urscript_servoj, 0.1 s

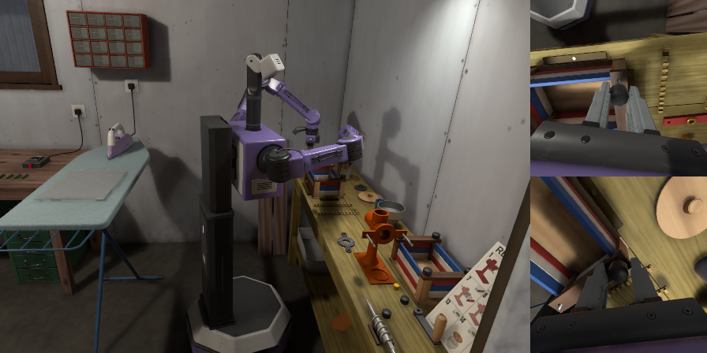R joints 100 7 79 71 -46 -102 -134, 540 27 123, 0 0 -100, 74 -68 0, 34. L joints 156 24 12 112 -18 -62 10, 469 260 155, 0 0 -100, 52 85 0, 25. Torso joints 659. Base. Camera -418 -1344 760, 34 86 -38, 94 -35 4
servoj([1.7461, 0.1233, 1.3758, 1.2324, -0.7962, -1.7753, -2.3391]) # right
rq_move(161) # right
servoj([2.7213, 0.4265, 0.2109, 1.9461, -0.3155, -1.0833, 0.1677]) # left
rq_move(186) # left
set_torso([0.659])
set_base([0.000, 0.000, 0.0000])

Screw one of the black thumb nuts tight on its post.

servoj([1.7438, 0.1237, 1.3777, 1.2315, -0.7981, -1.7770, -2.3573]) # right
rq_move(213) # right
rq_move(254) # left
set_base([0.000, 0.000, -0.0002])
